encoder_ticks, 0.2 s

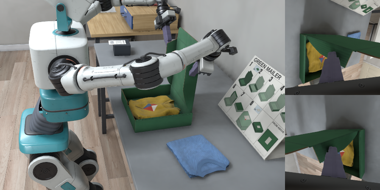R joints 113 40 -105 65 -38 82 38, 559 -161 269, 0 64 -77, -26 -75 -62, 0. L joints 114 38 -107 68 -36 77 41, 559 127 269, 0 -64 -76, 26 -74 62, 0. Torso joints 307. Base. Camera 40 -1216 824, 24 83 -50, 96 -26 3
3333,2507,857,2790,1613,2975,2482,0,3350,2480,828,2822,1638,2920,2514,0,307,0,0,2048

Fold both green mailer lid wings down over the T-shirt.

3331,2520,859,2808,1616,2967,2485,0,3353,2487,828,2838,1637,2914,2520,0,307,0,0,2048
